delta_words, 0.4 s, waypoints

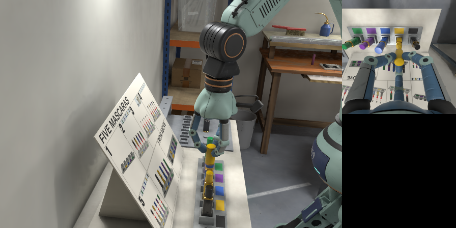R 112 391 689, 0 100 0, -59 0 -80, 17, tips 0 -15 146, 14 8 146, -15 9 146. Base. Camera 559, 2 41 91, 100 -4 0

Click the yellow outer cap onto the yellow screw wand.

R right 1 down 26 near 1 tipaway 0 close 14t500514493i482490489m518489489 B500500500
